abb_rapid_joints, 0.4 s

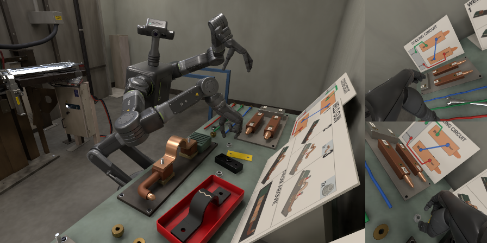R joints 75 67 -45 112 69 -82 31, 517 -324 50, 0 0 -100, 99 13 0, 17, tips 15 24 125, 15 69 125, 6 43 74, -10 40 66, -21 39 60. L joints 119 3 -60 79 66 -114 66, 502 -45 267, 0 0 -100, -100 0 0, 96, tips 15 12 123, 21 -106 124, 4 -106 125, -13 -107 122, -28 -104 102. Torso joints 182. Base. Camera 538 -1095 437, -25 88 -40, 96 28 1
T_ROB_R: MoveAbsJ [74.6,66.7,-45.1,112.1,69.2,-82.2,31.0], vmax, fine, tool0;
T_ROB_R: g_MoveTo 16.9;
T_ROB_R: Set_thumb [15.0,24.2,124.7];
T_ROB_R: Set_index [15.3,68.9,125.4];
T_ROB_R: Set_middle [6.4,43.4,74.2];
T_ROB_R: Set_ring [-9.9,40.2,66.2];
T_ROB_R: Set_little [-20.9,39.2,59.9];
T_ROB_L: MoveAbsJ [119.3,2.8,-59.6,79.2,65.6,-114.0,66.5], vmax, fine, tool0;
T_ROB_L: g_MoveTo 96.0;
T_ROB_L: Set_thumb [15.0,12.0,123.1];
T_ROB_L: Set_index [21.1,-105.6,124.2];
T_ROB_L: Set_middle [4.0,-106.2,125.3];
T_ROB_L: Set_ring [-12.5,-106.9,121.5];
T_ROB_L: Set_little [-28.1,-104.4,102.2];
Set_torso [181.8];
Set_base [0.0,0.0,0.0];

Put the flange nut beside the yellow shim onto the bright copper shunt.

T_ROB_R: MoveAbsJ [70.2,68.3,-45.6,112.3,69.1,-76.5,27.1], vmax, fine, tool0;
T_ROB_R: g_MoveTo 16.6;
T_ROB_R: Set_thumb [15.2,24.3,124.7];
T_ROB_R: Set_index [15.2,68.9,125.4];
T_ROB_R: Set_middle [6.3,44.2,74.4];
T_ROB_R: Set_ring [-9.9,40.3,66.4];
T_ROB_R: Set_little [-20.6,39.2,59.3];
Set_base [-0.1,0.1,0.0];
